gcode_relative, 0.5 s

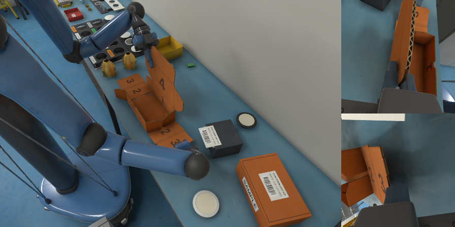R 487 -276 833, -1 68 -73, 20 -71 -67, 0. L 464 57 991, 14 -73 -67, -96 -26 7, 7. Base. Camera 344 -687 1578, 16 61 -77, 97 -25 0

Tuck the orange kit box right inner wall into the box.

T1 G91 G1 X-1.2 Y27.3 Z45.4 A-3.4 B-8.5 C-5.8 S0.0
T2 G91 G1 X0.0 Y0.0 Z0.0 A0.0 B0.0 C0.0 S1.1
M100 (base) 0.0 -0.1 -0.1
